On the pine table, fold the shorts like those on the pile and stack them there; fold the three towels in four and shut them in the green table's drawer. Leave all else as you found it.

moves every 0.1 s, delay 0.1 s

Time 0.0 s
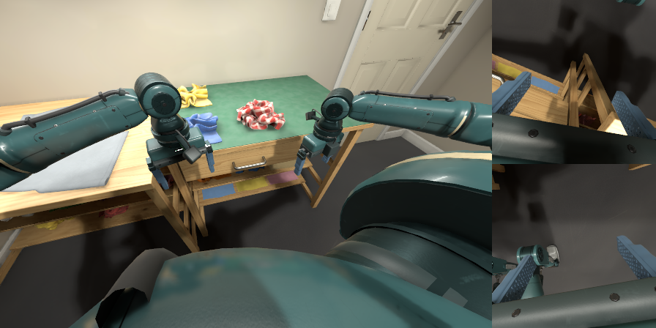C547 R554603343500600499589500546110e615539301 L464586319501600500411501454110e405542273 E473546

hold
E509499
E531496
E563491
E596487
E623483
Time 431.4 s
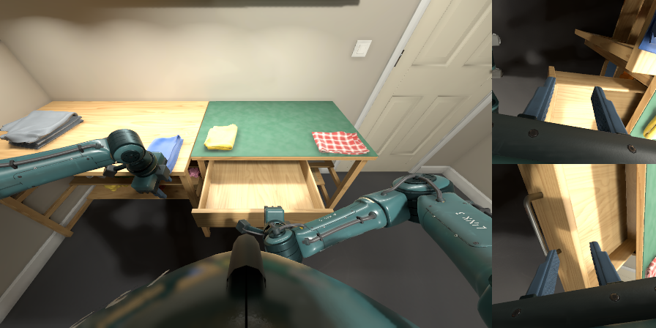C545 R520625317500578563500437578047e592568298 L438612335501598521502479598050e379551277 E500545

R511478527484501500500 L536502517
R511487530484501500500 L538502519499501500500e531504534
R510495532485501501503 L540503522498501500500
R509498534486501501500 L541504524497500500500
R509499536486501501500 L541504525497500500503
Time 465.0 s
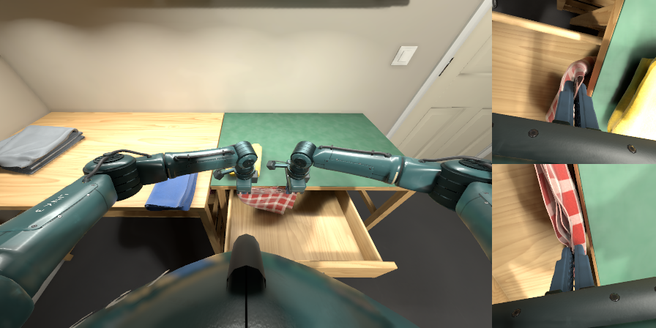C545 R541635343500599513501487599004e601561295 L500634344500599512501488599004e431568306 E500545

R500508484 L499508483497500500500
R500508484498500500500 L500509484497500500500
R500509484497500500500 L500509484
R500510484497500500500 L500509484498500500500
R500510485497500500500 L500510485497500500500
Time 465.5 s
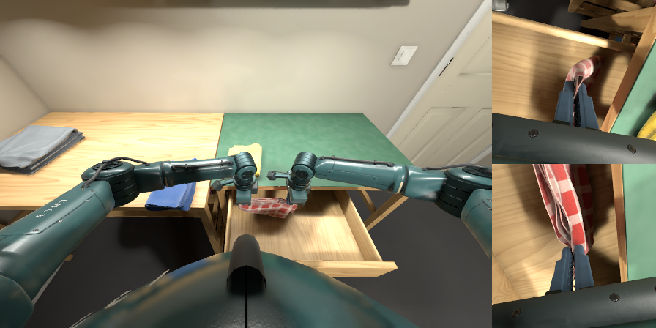C545 R541640334500600508501492600004e603564293 L499639335500600508501492600004e429571304 E500545

R500511485497500500500 L499511485497499500500e499503498
R500511485497500500500 L499511485497500500500
R500511486497500500500 L500511486497500500500
R500513487497500500500 L500513486497500500500
R500514487497500500500 L500513487497500500500
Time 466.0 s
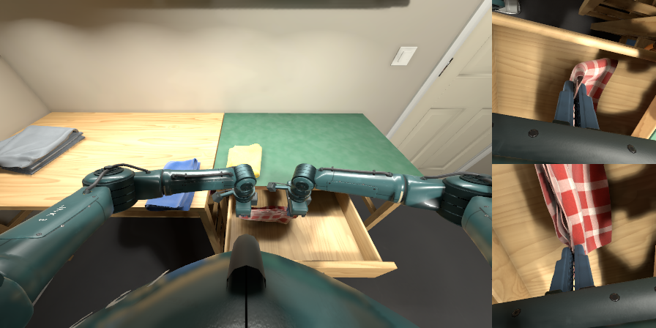C545 R541646326500600503501498600004e604567291 L499645326500600503501497600004e429575303 E500545

R500513487 L500513488497500500500
R500513488498500500500 L500513488497500500500
R500513488497500500500 L500513487497500500500
R499513488497500500500 L500513488497500500500
R499513489497500500500 L500513489
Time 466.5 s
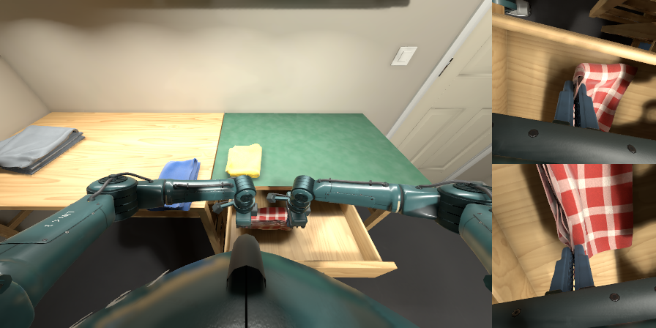C545 R541654319500600498501502600004e603571289 L499653319500600497501503600004e429579300 E500545

R500510493 L500510492498500500500
R500507495498500500500 L500506495
R500503497 L500503497
hold
hold
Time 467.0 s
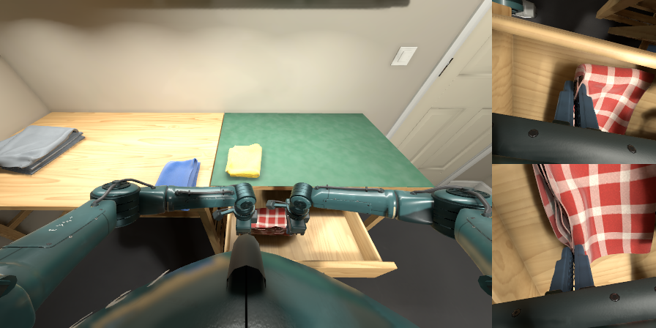C545 R541658316500600495501505600004e603573288 L499657316500600495501505600004e430581299 E500545

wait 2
R500501498 L499501499
R500502496 L499502497499500500500
R500504494499499500500 L500504494
R500505493 L500505492499500500500
R500505492499500500500e499500501 L500505492499500500500
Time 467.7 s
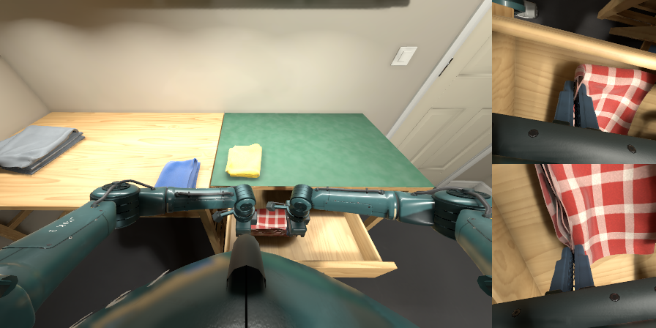C545 R541659314500600494501506600004e603573288 L499658314500600494501506600004e429582298 E500545

R500505492 L500505492499500500500
R500505492499500500500 L500505492499500500500
R500506492 L500505492499500500500
R500506492 L500506492
R500505492 L500506493
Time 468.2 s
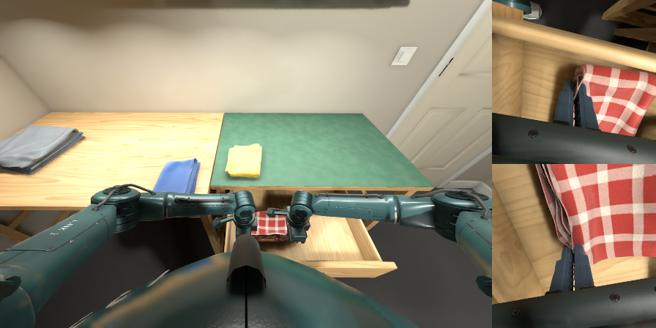C545 R541662310500600493501507600004e603574287 L499661310500600493501507600004e429584297 E500545

R500504495 L500504495
R500503497 L500502496
hold
hold
hold
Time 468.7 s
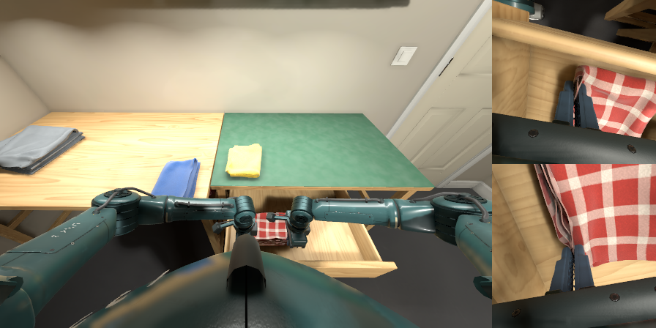C545 R541664307500600493501507600004e603575286 L499662308500600493501507600004e429585296 E500545

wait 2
R500501500 L500501500
R500502500 L500503500
R500504500 L500504500
R500505500 L500505500
R500505499 L499505500
R500500500 L500500500
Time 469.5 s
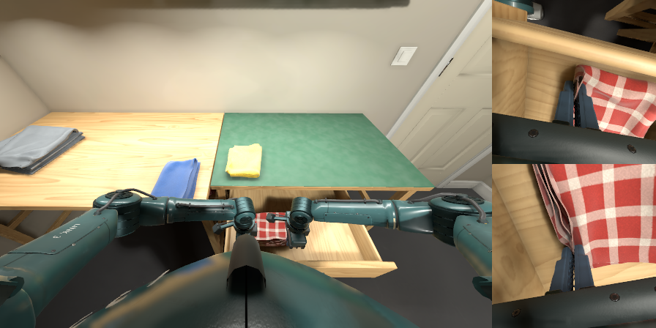C545 R541665308500600493501507600004e603576286 L499664308500600493501507600004e430586296 E500545

hold
hold
hold
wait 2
R500500499500500500510 L500500500500500500510
R500499498499500500506 L500499499499500500506
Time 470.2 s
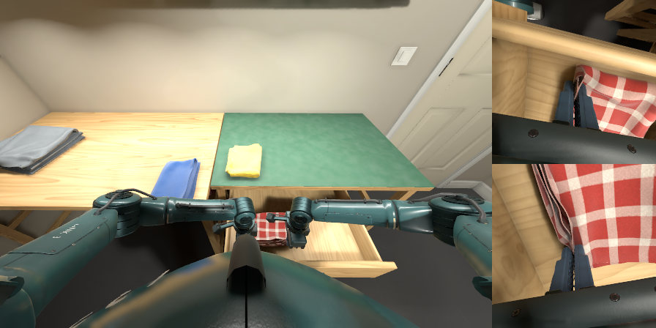C545 R541665308500600493501507600004e603576286 L499664308500600493501507600004e429585296 E500545

R500499497498500500509 L499498497498500500508
R500497497498500500500 L499497497498500500500
R500497497498500500511 L500497497498500500507
R500497497498500500500 L501497496498500500500
R500497497498500500506 L500497496498500500506
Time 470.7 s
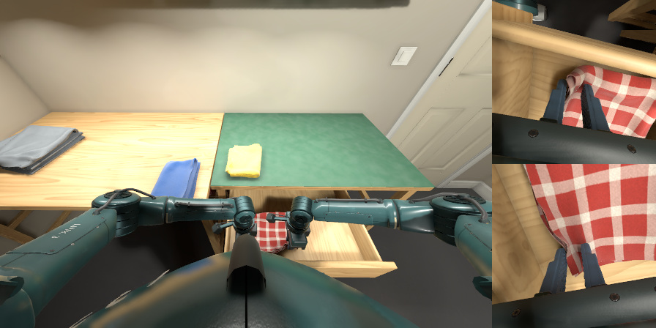C545 R541664306500599490501510599022e603575286 L499663306500599489501511599022e429585296 E500545

R500498497498500500500 L500498497
R500499497499500500506 L500499497499500500506
R500500497 L500500496
R500500496 L500500496
R500499495 L500499496
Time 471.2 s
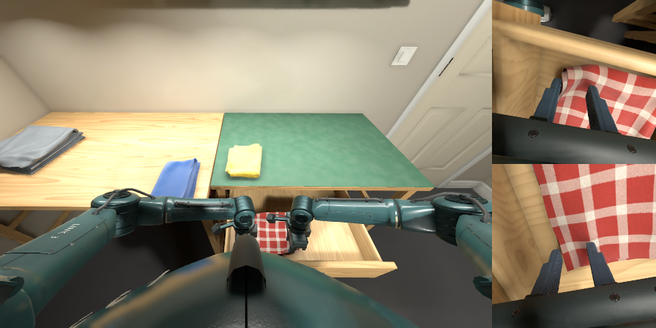C545 R541663304500599488501512599034e604575286 L499662304500599488501512599034e429585296 E500545

R500497495 L500497495
R500495495 L500495495
R499492495 L500492495
R499487497 L500487497
R500481499 L500481499
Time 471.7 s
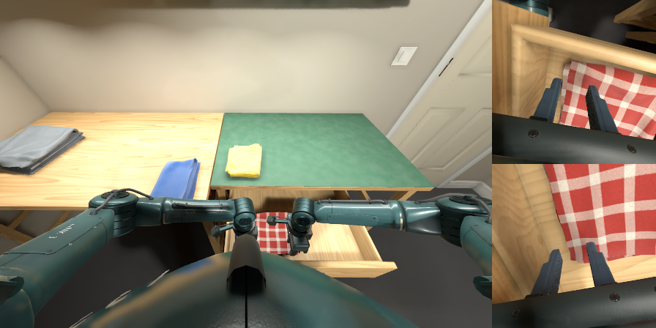C545 R540660301500599488501512599034e605574285 L499659302500599488501512599034e427584296 E500545

R500475502 L500476502
R500474503 L500474503
R500484502 L500483503
R500495501
hold
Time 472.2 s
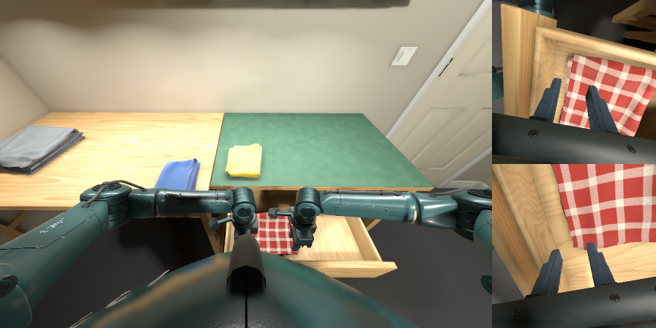C545 R541649302500599488501512599034e608569286 L499648303500599488501512599034e425581298 E500545

R500500500
R500498500 L500498500
R500490500 L500490500
R500480501500500500503 L500480501500500500503
R500468502 L499468503
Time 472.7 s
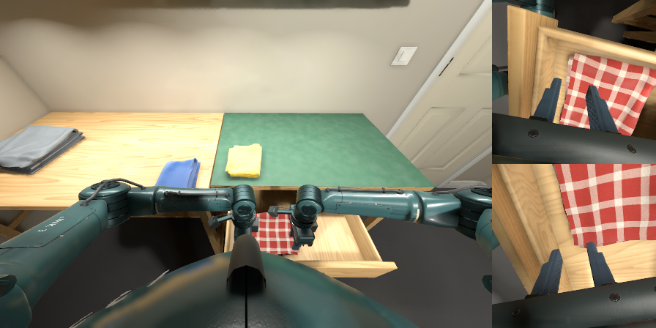C545 R541645302500599488501512599037e609567286 L499644303500599488501512599035e425579299 E500545

R498459503500500500503e505480505 L498459504500500500505
R497457505 L496457506
R496460507500500500503 L494460508500502500503
R494470511501500500500 L490469510501508500500e491479507
R491480514503500500500 L486479511502514499500
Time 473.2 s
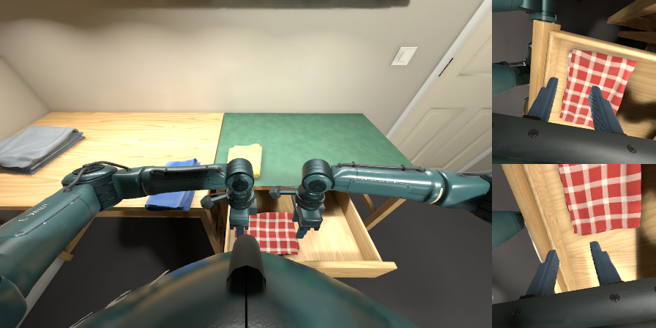C545 R539623306500599489501511599043e610558289 L496622307499599489507511599043e421568303 E500545

R489486518504500500500 L480484513502516499500
R487487522504500500505 L475485515502517499505
R484488524504501499500 L470486516502517499500
R482489526505501500500 L467488517502516499500
R482491527505500500500 L466490518502515499500
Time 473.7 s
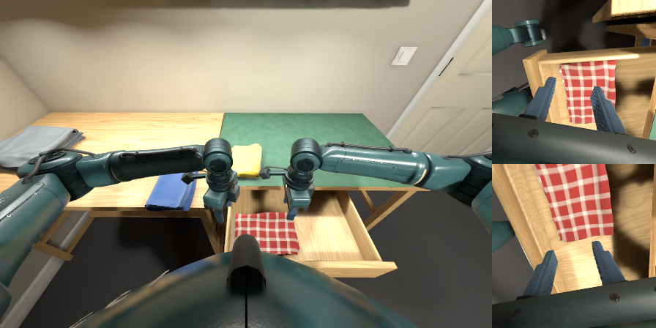C545 R531616318500600497502503600048e602556296 L481614315499600494538506592048e408560301 E500545

R482492527504500500504 L466491518503515499504
R481494527504500500500 L465493518503516499500
R482495527505500500500 L464495519502517499500
R483497525505501500500 L466497519502517499500
R484498523504501500504e481496510 L469499518502516499504
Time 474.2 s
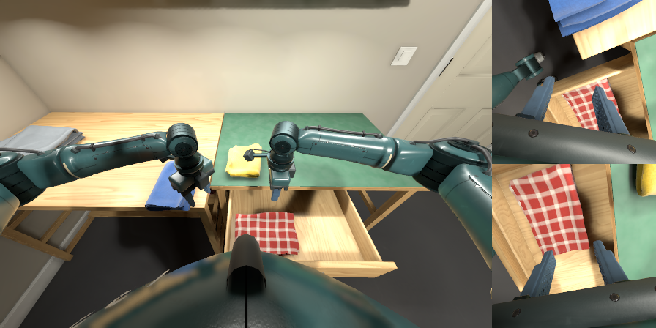C545 R521613333500600505502495600052e591555303 L462611325500600499565501576052e394555293 E500545

R485499522503500500500e482495509 L470500518502516498500
R485500521503500500500 L470500519501516497500
R485501521503500500500 L471501519501516497500
R486500521503500500500 L471502518501516497500
R486500520503500500500 L471502518501516497500
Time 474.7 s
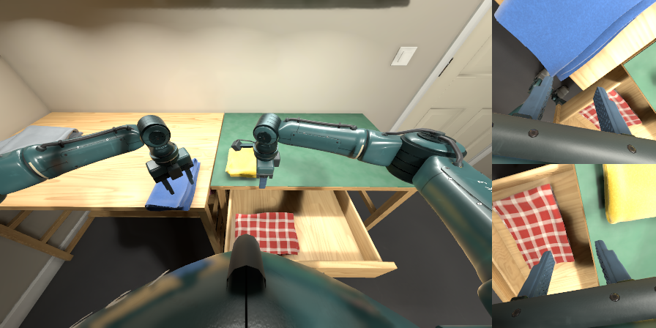C545 R512613345501599510503490599056e580554308 L445611336505600501585495553056e386553285 E500545

R485501519504500500503 L471502519502516497503
R485502520504500500500 L471503520502517497500
R486502519503500500503 L470504520501517497504
R486503519503500500500 L471505520501516497500
R486503519503500500500 L471506520501516498500
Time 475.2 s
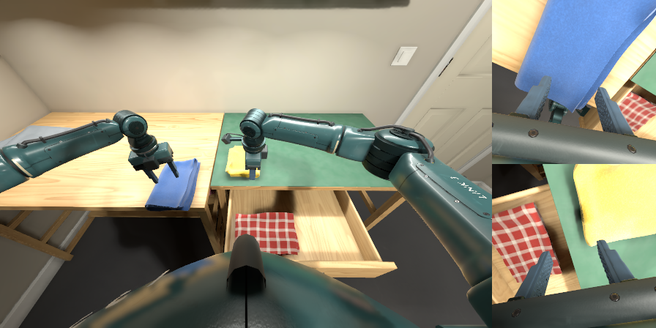C545 R504614356501599516502484599060e569554310 L429613347512599501596488524060e383553282 E500545

R486504518503500500500 L471508520502516498500e502499503
R487505517503500500500 L472509520502516497500
R490504513 L478506515501512498500
R494503508 L487504508500507499500
R498501503501500500500 L495502504501503500500
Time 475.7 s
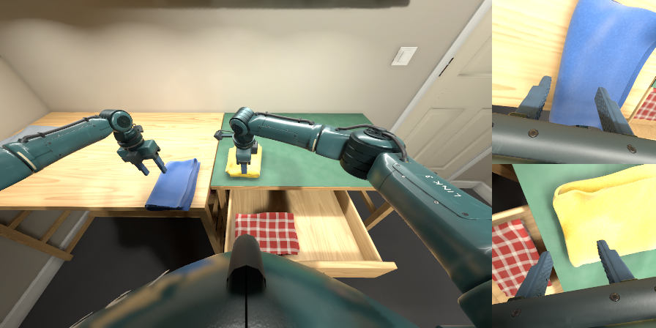C545 R498616364501598520502480598060e560555311 L416617356516599499599484500060e385553285 E500545

L499501501501501500500
hold
L500500500
R500501501
R499504501 L501503501
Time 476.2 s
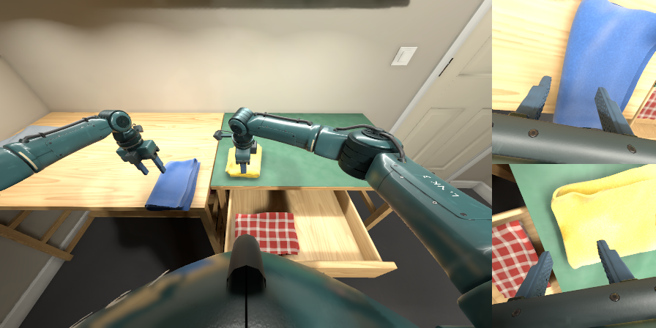C545 R498616364501598520502480598060e559555311 L416617356516599500599484499060e385553285 E500545

R499508501 L502507501
R499512502 L502512501
R499515503 L502515501
R499517504 L503517501
R499517504 L504516502500500501500
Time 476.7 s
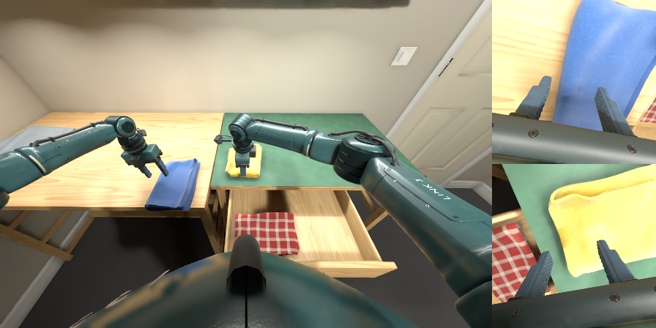C545 R498623366501598520502480598060e557558310 L417623357516599499599484499060e387556286 E500545

R499517503501500500500 L504516502
R499516503 L503515501
R499512502 L503511501
R499507501 L501507501
R500503501
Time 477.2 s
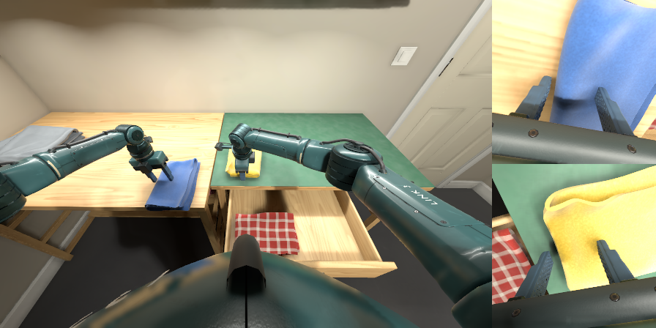C545 R497631367501598521502479598060e554562309 L419630357515599499599485499060e389559287 E500545

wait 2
L500501500
R500501501 L501502500
R500503501 L501503500
R500503500 L501504500
R500503501 L501504500
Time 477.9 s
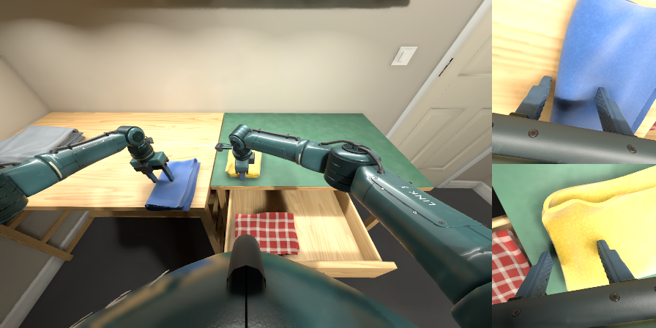C545 R497632367501598521502479598060e553562309 L419631358515599499599485499060e390560287 E500545

R500504501 L501504500
R500504501
R500503501
R500503501 L500504500499500500503
L500505500499500500503
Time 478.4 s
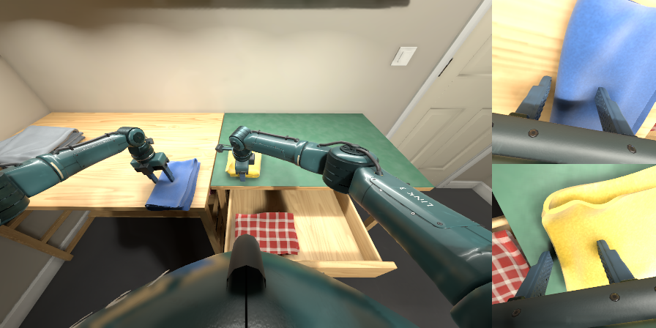C545 R497633368501598521502479598060e553563309 L419632358516599500599484499060e390560288 E500545

hold
R500504501 L501504500500501501500
hold
hold
hold
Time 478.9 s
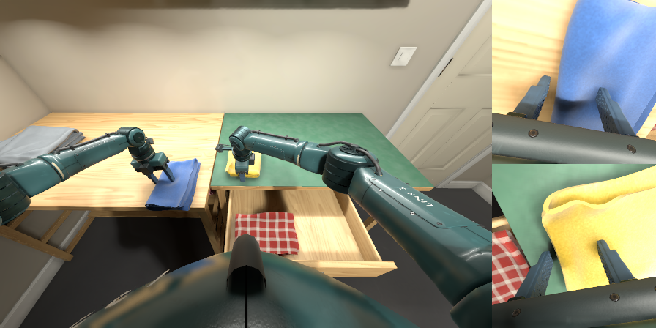C545 R497633368501598521502479598060e552563309 L419632358516599500599484499063e390560288 E500545

hold
R500504501500500500493 L501504499499500501493
R500504502
R501504503501500500490 L501505500500500501489
L500505500500500500500
R500503500502500500490 L498505499499500500490
R500503501503501500490 L499506499499500499490
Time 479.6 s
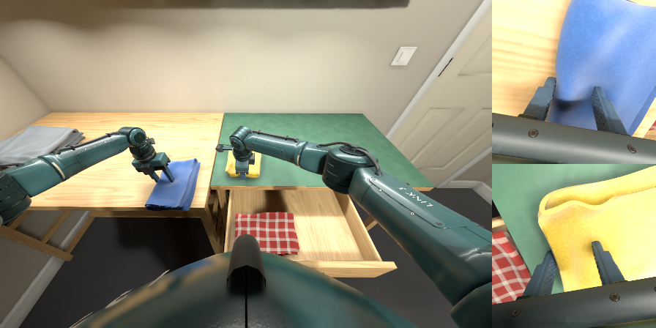C545 R497633369501597523502477597043e553563309 L420632358517599500599483499045e390560288 E500545

R500504501503500500493 L499506499499499499493
R500504501504500499500 L498505499499499498500
R500505501504500499492 L498506499499500497490
R500505502505500500500 L499506499499500497490
R500505500507500500492 L498506499499500496492
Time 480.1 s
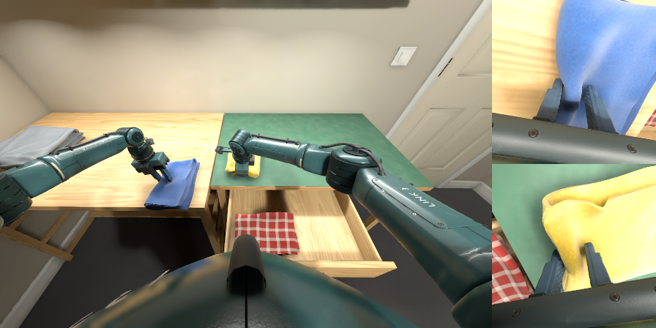C545 R497633370501595531502469595026e555564309 L421632358523597499597477499026e390561288 E500545

R500505501509500499500 L498506499499500494500
R500505500507500499490 L499507498499500493490
R500505500505500500490 L499507498499500494490
R500505500502500500496 L499507499499500497500
hold
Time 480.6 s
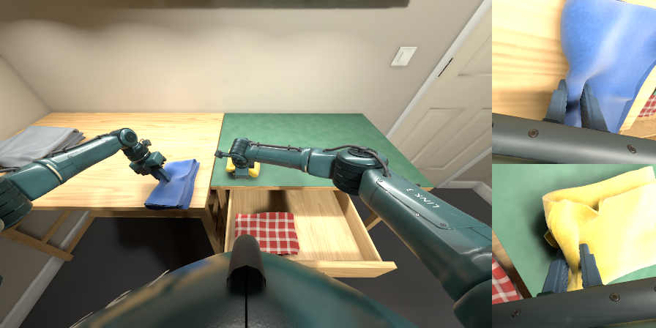C545 R497633370501590544502456590017e558564309 L421631358535594499594465499018e390563287 E500545

hold
L500507498499500501505
hold
hold
R501506500500500500490 L500507499499500500490
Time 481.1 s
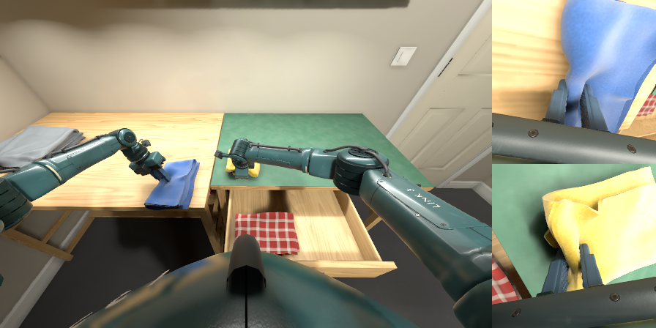C545 R497633370501590544502456590017e558564309 L421631358535594499594465499018e389563287 E500545

R500505499 L500506499
L500506498499500501492
R500505499498500500493 L499506498499500501492
R500505499498500500493 L499506499499500500493
R500505499499501500493
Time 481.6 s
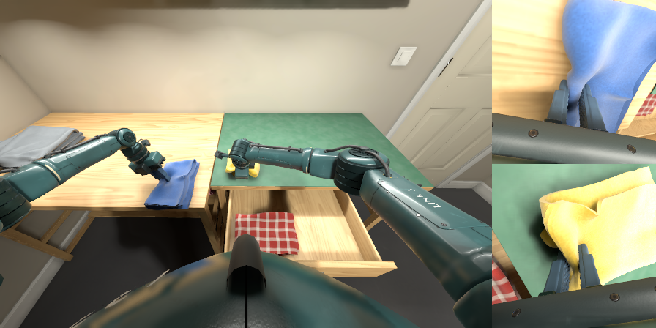C545 R497633370501589545502455589013e559564309 L421631358535594499594465500015e389563286 E500545

hold
hold
L499505498
hold
hold
hold
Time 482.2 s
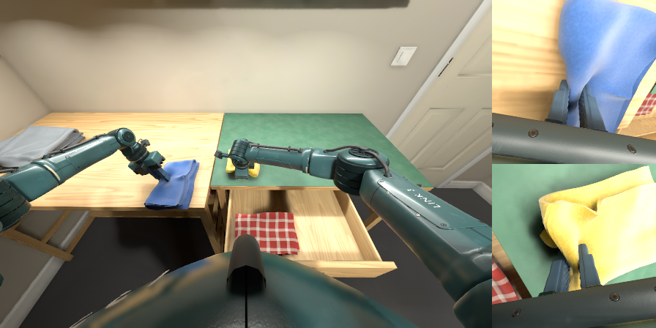C545 R497633370502589545502455589013e559564309 L421631358535593499593465500014e389563286 E500545

Le502508499
L499506499
R501503500498500500500 L499504499499500502500
R501500500 L499501499499500503500
R500496501497500499500 L500497499499500504500
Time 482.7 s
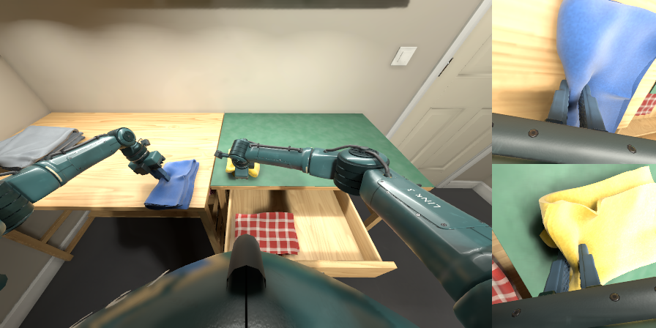C545 R497632370501590544502456590012e559564309 L421630358534594499594466500014e389564286 E500545

R500492500496500499494 L501493499499500505500
R500489501497500500494 L501490499499499505500
R500487502497500500494 L501488499499499505500
R500487503497501500500 L502487500500500504500
R500487502 L503488500500500503500
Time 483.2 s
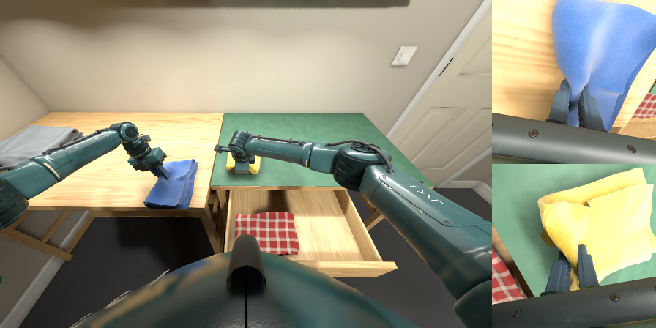C545 R497627371502592539502461592011e558561310 L422625357526597498597474501013e389561286 E500545

R500488502498500500500 L503489500500499503500
R500488502498500500500 L502489500500499503500
R499487502498500501500 L503489500500500503500
R500488502498500501500 L503489500500500503500
R501488503498500500500 L504489500500500503500
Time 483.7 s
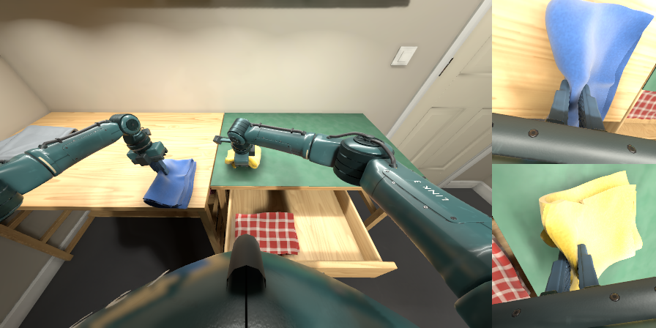C545 R497620372501593536502464593011e558557310 L423619357520598498598480502013e389558287 E500545

R500488503498500500500 L503490500500500502500
R499491502 L503493500500500502500
R500495501 L501495500
hold
hold
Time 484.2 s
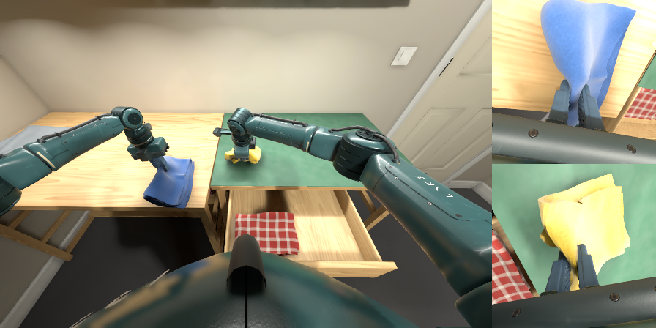C545 R497615373502594534502466594011e557555311 L424615357517599498599483502013e389557287 E500545

L500500500
R500500500499501500500
hold
R500500500500500500500
hold
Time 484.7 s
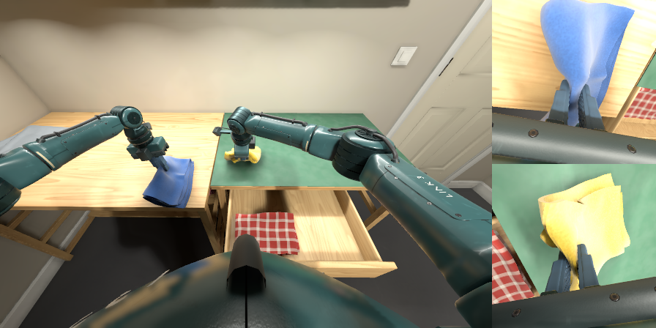C545 R497615373502594533502467594011e557555311 L425615357517599498599483502013e389557287 E500545

R501499500 L500499500
R500493501 L501494500500499500500
R500485502501500500500 L501487500500498499500
R501476503503499500500 L502480500500497498500
R503470504504499500500e508482503 L504474499501497497500
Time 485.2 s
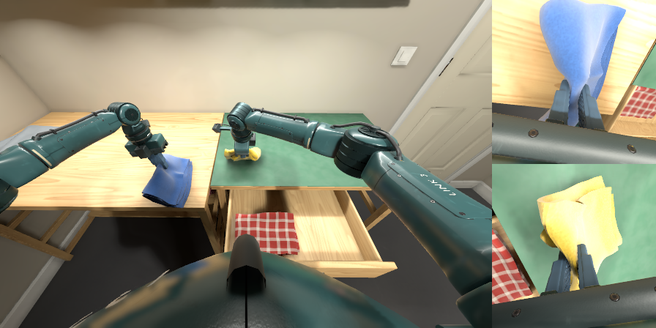C545 R498609374502594535501465594011e558553311 L425610357518598499598482505013e388555287 E500545

R505467503504499500500 L507471499501496496500
R507467502504499501500 L507472498501495496500
R509471500504499501500 L508476498501493496500
R513475498503500500500 L510481497501490496500
R517479495503500500500 L512484495501488496500
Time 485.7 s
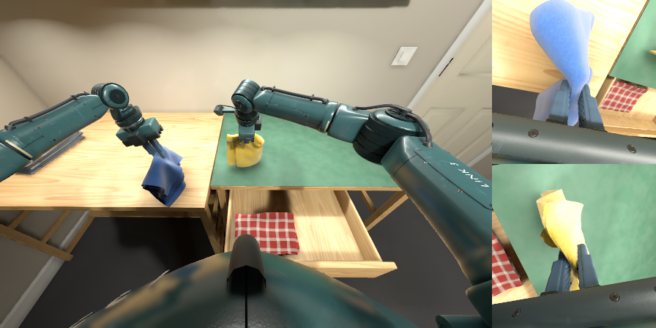C545 R502592374500591542500458591011e566544312 L429596356525597504595475516013e385552285 E500545

R522480492503500500500 L513486493501487496500
R525483489502500500500 L515488492501487496500
R527486488502500499500 L516490492501487496500
R527490488503500499500 L517493492501487496500e494497493
R526494487 L518495491501487497500
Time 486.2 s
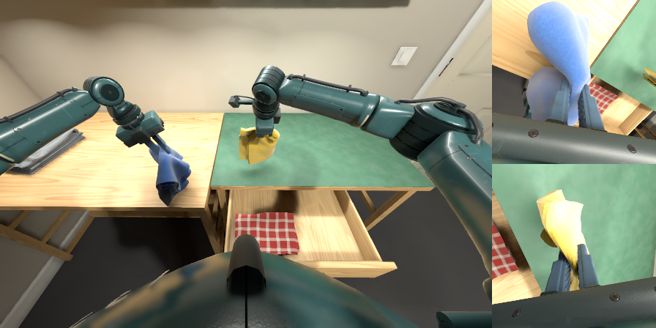C545 R516584369500589546500454589011e582541309 L438590352530595513586468539013e382550281 E500545

R526497487502501500500 L519497492501487497500
R526499487e528497488 L520499492501487498500
R526501487501500500500 L522500492501487499500
R526501486 L525500492501487499500
R528501485 L526500491501487499500
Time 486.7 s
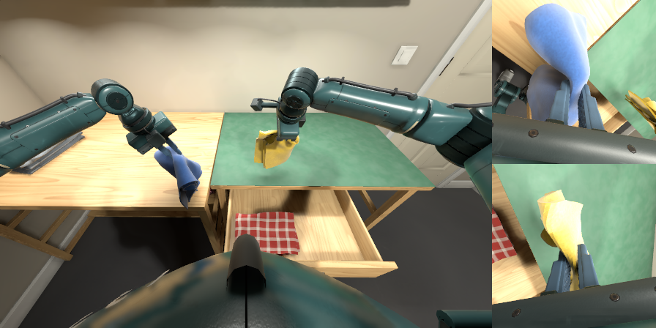C545 R530583361500588548500452588011e597540302 L449588347528593522573464558013e382551282 E500545

R528500484501500500500 L527500490501486499500
R528500483 L529500490501486499500
R529501483501500500500 L531500490501486499500
R528502484 L531500491501486499500e515499516
R527501485501500500500 L531500491501486499500
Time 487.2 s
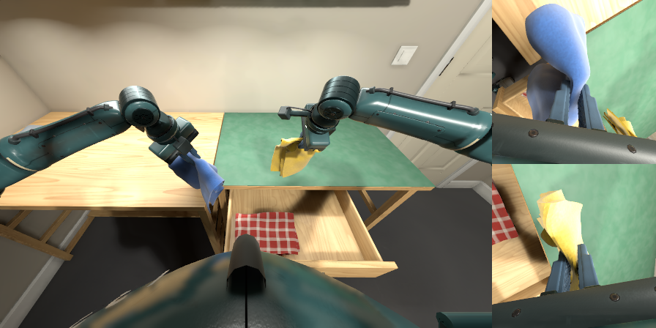C545 R546583352500587549500451587011e612541290 L466589341522592531555462574012e388552289 E500545

R525501485 L530501491501486498500
R524502485501500500500 L530501491501487498500
R522502487 L530501492501487499500
R521502488 L530500492501488500500
R521503488 L530502491501489500500
